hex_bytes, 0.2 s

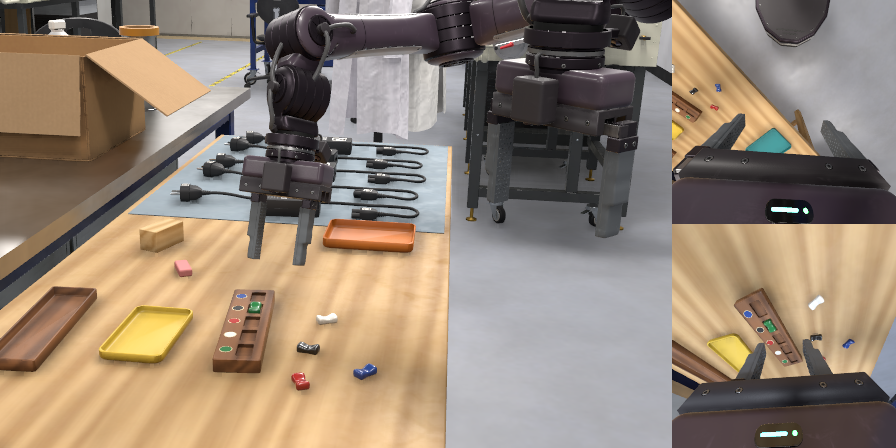R -68 380 1033, -11 94 -32, 94 0 -35, 53. L 192 212 714, 0 100 0, 61 0 -80, 110. Camera 475, 1 31 95, 100 -2 0

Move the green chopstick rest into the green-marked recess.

7EA79C88C7CE9356AC8547FA800801800800801000
